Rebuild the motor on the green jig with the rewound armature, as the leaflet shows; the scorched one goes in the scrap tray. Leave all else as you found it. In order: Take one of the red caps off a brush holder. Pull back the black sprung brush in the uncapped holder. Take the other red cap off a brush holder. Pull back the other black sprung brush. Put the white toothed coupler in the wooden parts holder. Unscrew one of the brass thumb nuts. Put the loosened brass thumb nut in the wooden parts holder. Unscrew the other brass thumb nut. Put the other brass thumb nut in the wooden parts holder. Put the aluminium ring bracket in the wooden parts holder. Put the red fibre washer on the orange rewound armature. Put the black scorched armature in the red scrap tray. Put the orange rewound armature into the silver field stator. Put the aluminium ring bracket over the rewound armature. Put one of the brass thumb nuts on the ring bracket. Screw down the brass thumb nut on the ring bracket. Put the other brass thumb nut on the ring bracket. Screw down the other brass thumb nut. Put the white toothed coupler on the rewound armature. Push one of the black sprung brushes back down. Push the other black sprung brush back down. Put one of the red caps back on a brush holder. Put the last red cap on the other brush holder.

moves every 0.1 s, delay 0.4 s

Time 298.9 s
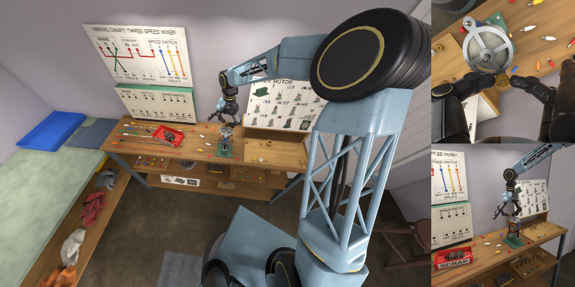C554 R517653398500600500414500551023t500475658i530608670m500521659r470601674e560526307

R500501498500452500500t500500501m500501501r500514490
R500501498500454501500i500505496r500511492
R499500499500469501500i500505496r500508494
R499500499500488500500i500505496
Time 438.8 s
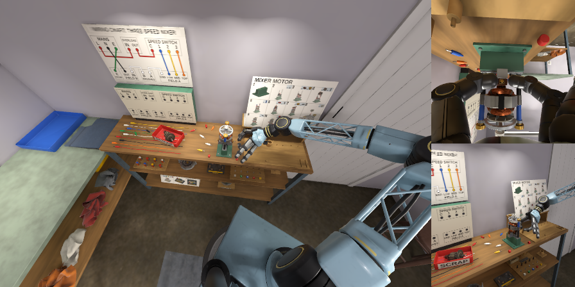C554 R536680384422563508490499401016t500479658i530624657m500518660r470624658e658586298

R492500500t500504500m500495500e500513506
R493500500t500504499e500511505
Rt500505499
R498500499t500501499i500499501m500497498
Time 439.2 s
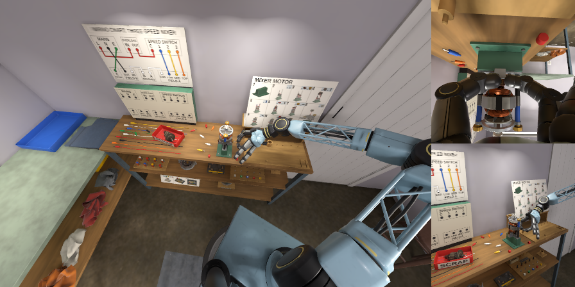C554 R534680383422563508490499401003t500485658i530624657m500511661r470624658e659590298

Rt500502498i500494505m500494497r500496503
Ri500493506r500494505
Ri500492506r500494505
R499501499i500492506r500497502
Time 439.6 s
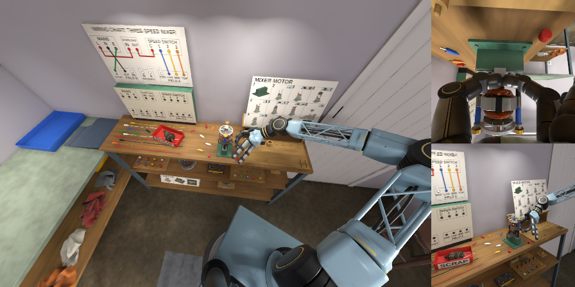C554 R532680383422563508490499401000t500488658i530624657m500508661r470624658e659592299

R498501499i500492506r500499501e503513502
R497500499i500493505e504515501
R497500499i500493505e503515502
Ri500495503r500501499e503513501
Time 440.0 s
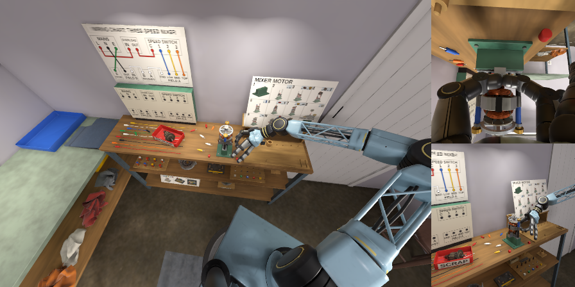C554 R532680383422563508490499401000t500488658i530616663m500507660r470615665e659592299

R497501499
R498501500i500498501e503514501
R497500500e504517501
Re502513502
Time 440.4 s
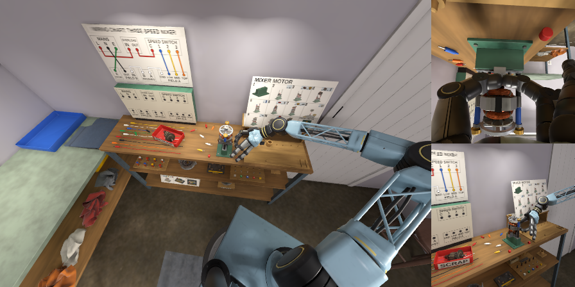C554 R531680383422563508490499401000t500488658i530608670m500507660r470614666e660595299

R498500499
hold
R497500499
hold
